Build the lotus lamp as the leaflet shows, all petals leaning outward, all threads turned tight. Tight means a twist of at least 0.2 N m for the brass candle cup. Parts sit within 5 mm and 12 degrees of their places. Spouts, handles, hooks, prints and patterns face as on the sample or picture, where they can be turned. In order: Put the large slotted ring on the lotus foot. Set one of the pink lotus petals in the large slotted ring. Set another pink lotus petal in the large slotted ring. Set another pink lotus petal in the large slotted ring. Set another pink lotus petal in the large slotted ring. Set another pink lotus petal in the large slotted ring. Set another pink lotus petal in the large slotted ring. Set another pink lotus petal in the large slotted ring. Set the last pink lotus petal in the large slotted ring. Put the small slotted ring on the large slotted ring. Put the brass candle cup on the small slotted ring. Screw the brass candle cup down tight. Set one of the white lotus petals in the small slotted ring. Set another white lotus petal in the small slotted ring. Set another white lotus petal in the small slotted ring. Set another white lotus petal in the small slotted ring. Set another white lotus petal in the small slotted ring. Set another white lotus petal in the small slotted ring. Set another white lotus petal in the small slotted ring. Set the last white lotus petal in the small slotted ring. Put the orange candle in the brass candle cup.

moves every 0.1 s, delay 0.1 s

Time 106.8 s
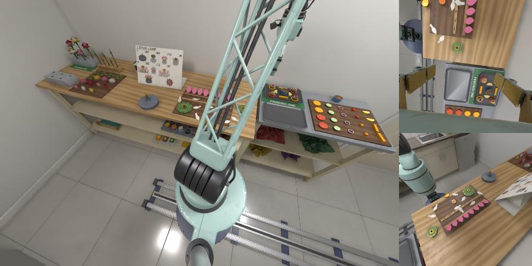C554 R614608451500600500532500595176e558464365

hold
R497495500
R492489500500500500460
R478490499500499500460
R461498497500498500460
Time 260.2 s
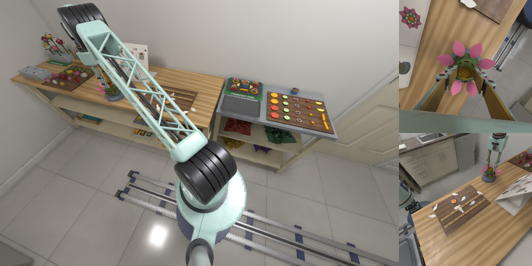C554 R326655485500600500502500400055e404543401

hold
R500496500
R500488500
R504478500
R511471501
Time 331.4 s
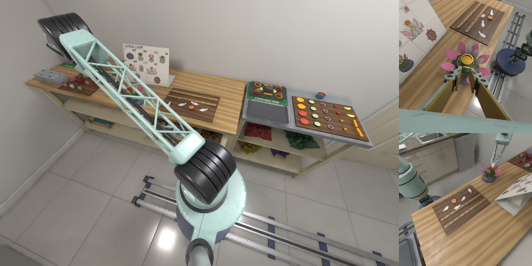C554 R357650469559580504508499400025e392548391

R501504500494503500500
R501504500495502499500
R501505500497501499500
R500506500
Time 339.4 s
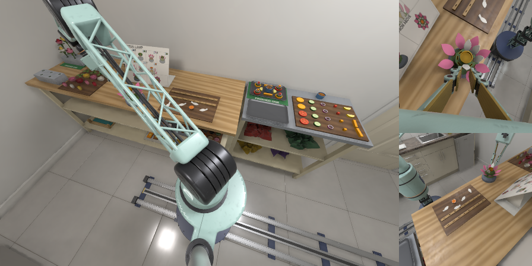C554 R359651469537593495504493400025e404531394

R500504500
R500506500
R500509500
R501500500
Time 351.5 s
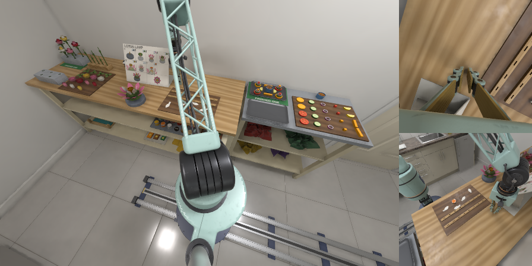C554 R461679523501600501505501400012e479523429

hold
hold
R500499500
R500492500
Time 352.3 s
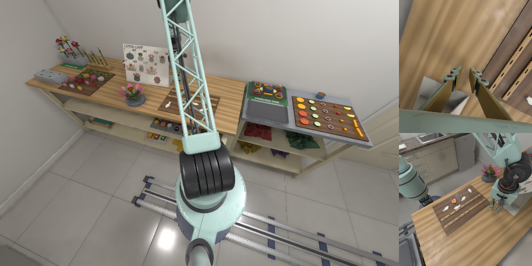C554 R462671521501600501506501400026e480516425

R522480458499480500540
R528487448499473500540
R529491445499469500528
R529494443498467499500
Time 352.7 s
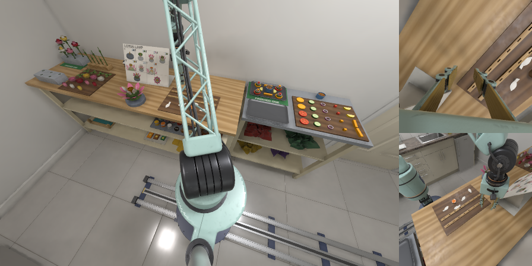C554 R471663503500600503536503407066e486497413

R529497444497466499500
R530499444497467499500
R530501444497467499500
R528504445497468499500
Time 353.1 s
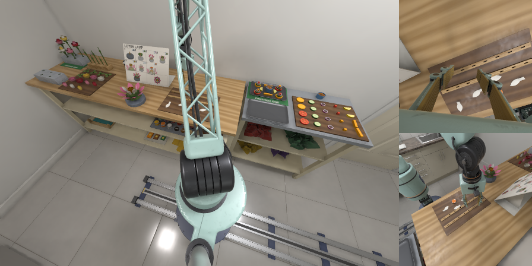C554 R483662480499600503576503435077e493484403

R528507447497470499500
R524513454497477499500
R519518465498486499500
R511521480498493499500
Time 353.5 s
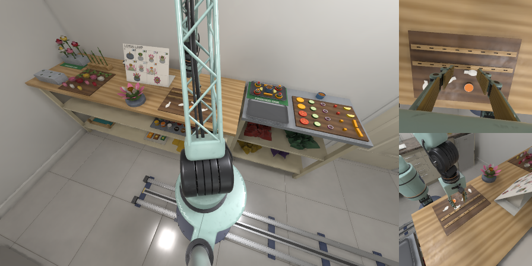C554 R493666459499600503595502468077e499479398

R504518491
R501511498
hold
hold
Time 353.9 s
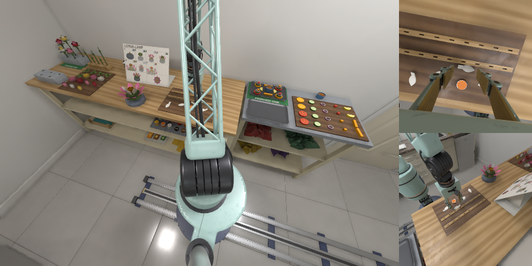C554 R495672455499600502596501472077e500482401

hold
hold
hold
hold
R500505500
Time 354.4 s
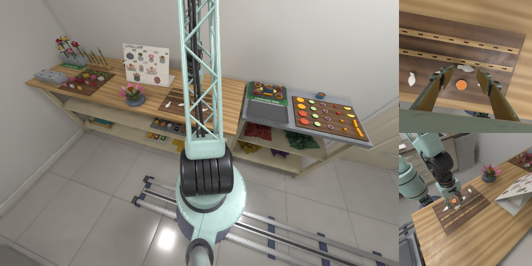C554 R495672455499600501596501472077e499482401

R500511500
R500515500
R501514499500501500500
R501511499
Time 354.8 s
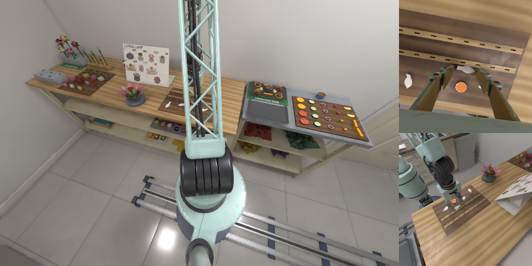C554 R495677455499600501596501471077e499485405

R500509500500500500500
hold
hold
hold
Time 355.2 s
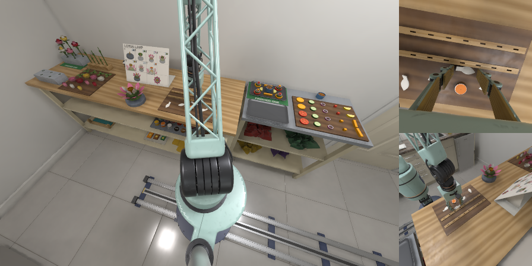C554 R495679455500600501596500471077e499487406

R500501500500500500486
hold
hold
hold
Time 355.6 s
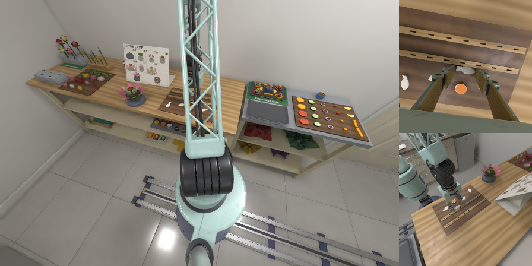C554 R495679455500600500596500471064e499487406

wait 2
R500501501
R500494501
R499486503
R495477511501499500500
R490475523500497500500
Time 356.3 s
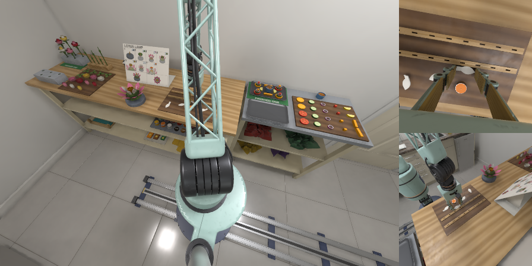C554 R495675456500600501596500471064e499484403

R483480539500494500500
R478487552500490500500
R475494559500488500500
R475498560500487501500
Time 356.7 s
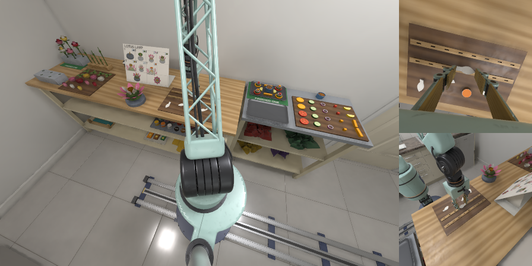C554 R488667473500600500598500482064e494488406

R475501560501487501500
R475503560502487501500
R475505560503487501500
R476509559503488501500
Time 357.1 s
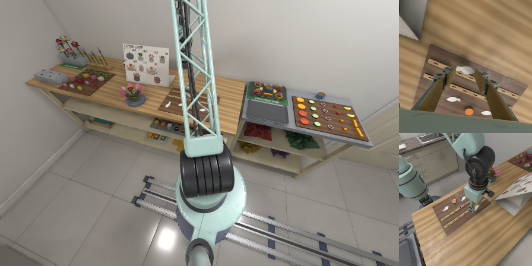C554 R478667498500600498600500501064e489502418

R477515554503490501500
R480521547503492501500
R487526531503495501500
R494527515
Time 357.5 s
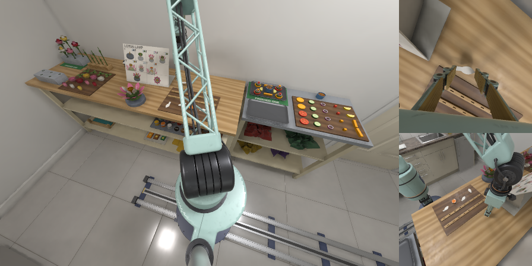C554 R469674519500600498599500514064e484519428

R498520504
R500513501
hold
R501502500
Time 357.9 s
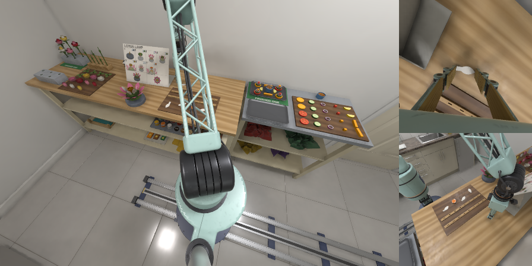C554 R468681521499600500599501515064e484522430

R500502500
hold
hold
R500500500
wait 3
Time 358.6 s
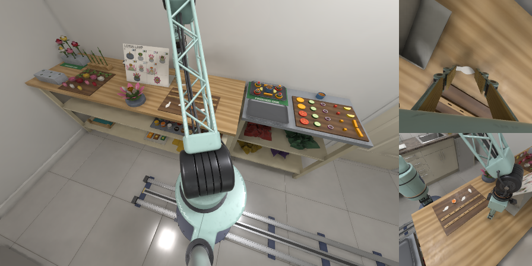C554 R468681521499600501599501515064e484522430

R500500500500500500513
hold
hold
hold
hold
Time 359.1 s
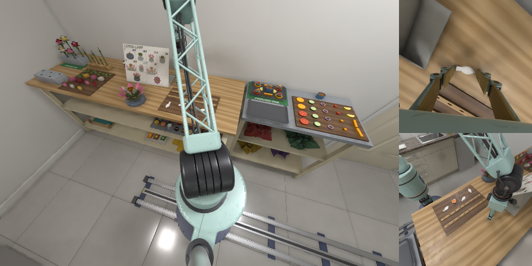C554 R468681521499600501599501515077e484522430

hold
R500497500
R500490500
R501481498
R504472494499499499500
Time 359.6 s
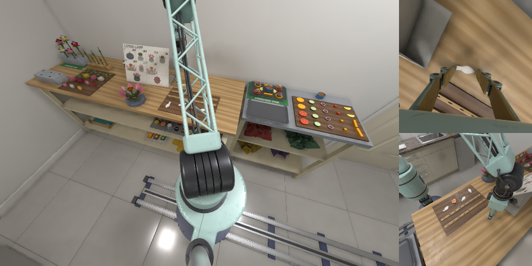C554 R469677521499600501599501515077e484519428

R509469483497495497463
R516473466493488493500
R522480453489481487500
R524486447486475482500
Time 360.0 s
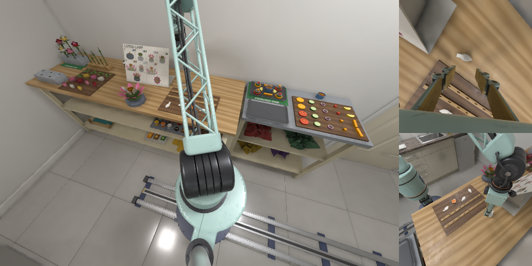C554 R475666508508600495595494531054e484509422

R524491445483471479500
R524494444482470478500
R524497444481470477500
R525498442481469476500
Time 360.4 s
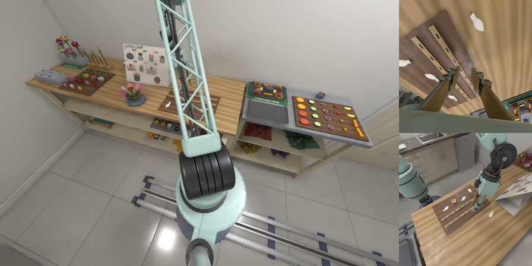C554 R485663485540590484570482570040e473504416

R525499441481469476500
R526500441482469476500
R526502441482470477500
R526504442483471478500
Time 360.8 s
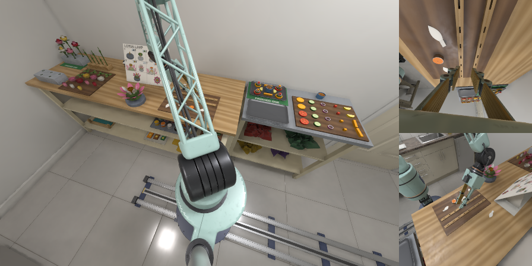C554 R495663460571570490526487596040e459503411

R526508445485475481500
R524513452489483486500
R520517463493491491500
R514519479496497495500
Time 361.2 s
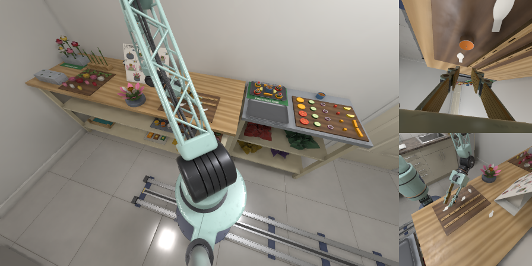C554 R505667441584554504496499600040e448508409

R507516491
R503510498
hold
hold
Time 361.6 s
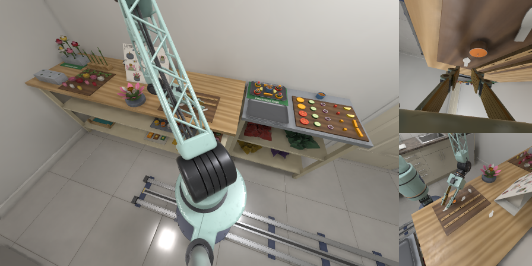C554 R507672438585552503496501600040e447513412

hold
hold
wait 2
R501505499
R502510499500499500500
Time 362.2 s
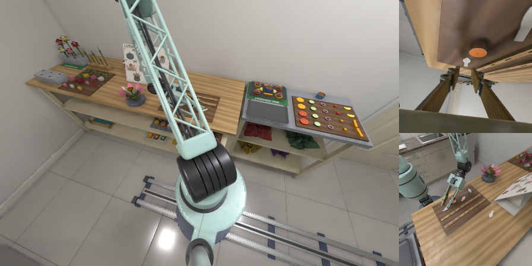C554 R507672438585552502497501600040e447513413

R502514500
R502513500500499500500
R502510500
R502507499
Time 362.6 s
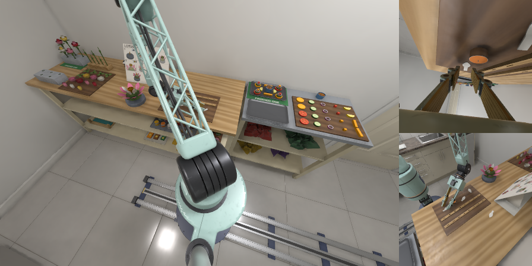C554 R508677438585552503495501600040e446518415

R501504500
R500502500500500500461
hold
hold
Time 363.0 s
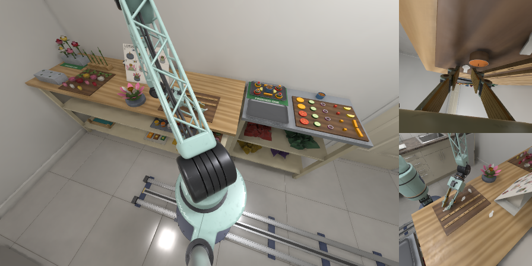C554 R508678438586552504495501600037e446518415

R500502499499500501500
hold
hold
hold
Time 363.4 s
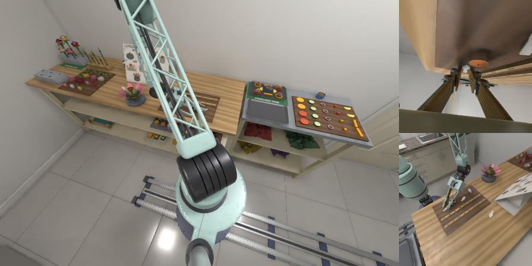C554 R508678438585552504495501600025e446518415

hold
R500500500
R500494500
R499485501499500501500
R495476505496498506500
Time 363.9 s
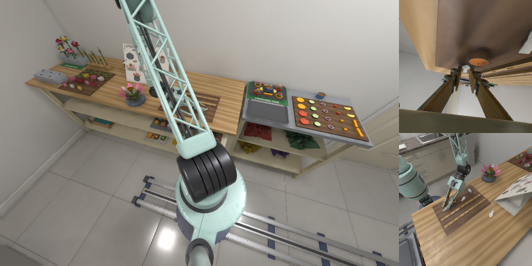C554 R508676438585553503495502600025e447515414

R490472510492495511500
R487476513487494516500
R487483515485492519500
R487488516484492521500
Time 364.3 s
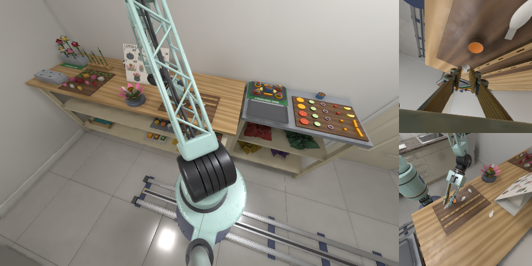C554 R503666443573569501484516597025e458497405

R488491515485492521500
R489492515486492520500
R489494515486492520500
R489494514486492519500
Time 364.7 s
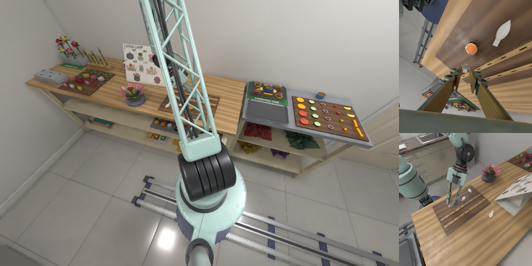C554 R498662450549587490464530588025e472487401

R490495515486493519500
R490496514486493519500
R489497515486492520500
R488498516485492521500
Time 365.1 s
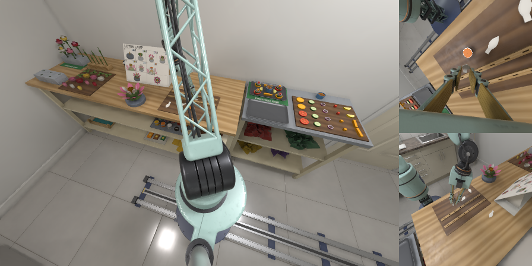C554 R493660456527593476446535576025e483487404

R487498517484492522500
R485499519482491524500
R484500520481490526500
R483502521480490526500
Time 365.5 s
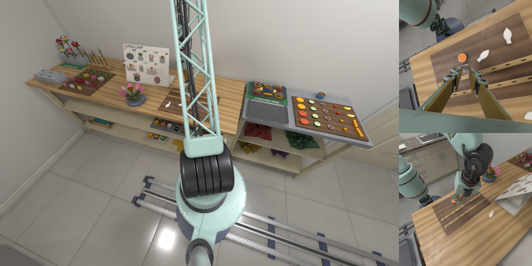C554 R488659463505591458427532561025e493498416

R484503520480491526500
R485504518482492524500
R486504517483492522500
R486506516484493520500
